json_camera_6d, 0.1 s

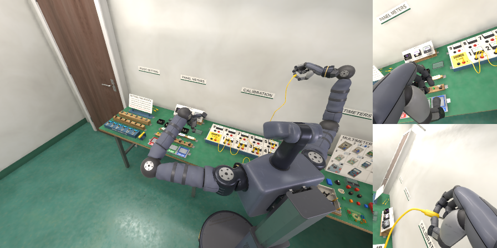R 656 -293 946, -56 32 77, -42 -90 8, 0, tips 17 36 106, 19 56 107, 7 45 63, -10 43 56, -22 42 51. L 57 33 1007, 18 78 60, -17 63 -76, 14, tips 17 -27 107, 17 -67 107, 6 -43 74, -10 -40 66, -21 -39 60. Base. Camera 1040, 3 -77 -64
{"right": {"position": [0.656, -0.293, 0.946], "rotation": [-0.716, 0.282, -0.639, -0.424, -0.903, 0.076], "gripper": 0.000, "thumb": [0.017, 0.036, 0.106], "index": [0.019, 0.056, 0.107], "middle": [0.007, 0.045, 0.063], "ring": [-0.010, 0.043, 0.056], "little": [-0.022, 0.042, 0.051]}, "left": {"position": [0.057, 0.033, 1.007], "rotation": [0.969, -0.040, -0.244, -0.165, 0.628, -0.760], "gripper": 0.014, "thumb": [0.017, -0.027, 0.107], "index": [0.017, -0.067, 0.107], "middle": [0.006, -0.043, 0.074], "ring": [-0.010, -0.040, 0.066], "little": [-0.021, -0.039, 0.060]}, "base": [0.000, 0.000, 0.000]}

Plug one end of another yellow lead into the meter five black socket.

{"right": {"position": [0.660, -0.292, 0.946], "rotation": [-0.716, 0.280, -0.639, -0.422, -0.904, 0.076], "gripper": 0.000, "thumb": [0.020, 0.055, 0.096], "index": [0.024, 0.036, 0.090], "middle": [0.007, 0.045, 0.063], "ring": [-0.010, 0.043, 0.056], "little": [-0.021, 0.041, 0.052]}, "left": {"position": [0.059, 0.032, 1.007], "rotation": [0.969, -0.039, -0.243, -0.165, 0.628, -0.761], "gripper": 0.014, "thumb": [0.017, -0.027, 0.107], "index": [0.017, -0.067, 0.107], "middle": [0.006, -0.043, 0.074], "ring": [-0.010, -0.040, 0.066], "little": [-0.021, -0.039, 0.060]}, "base": [0.000, 0.000, -0.076]}
